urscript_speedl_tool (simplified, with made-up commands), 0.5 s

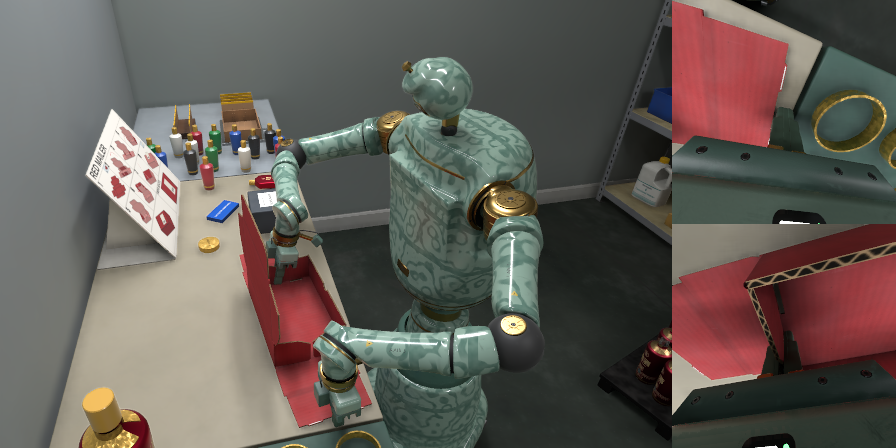R -152 858 1018, -20 98 -8, 36 0 -93, 3. L 11 863 594, 0 100 0, 35 0 -94, 0. Base. Camera 875, 0 56 83, 100 -1 0

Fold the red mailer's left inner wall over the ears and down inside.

right: speedl(in_tool([0.000, 0.000, 0.000, 0.00, 0.00, 0.00]), a=5)
right: rq_move(255)
left: speedl(in_tool([0.000, -0.018, -0.040, 0.26, 0.00, 0.00]), a=5)
left: rq_move(255)
set_base([0.000, 0.000, 0.000])
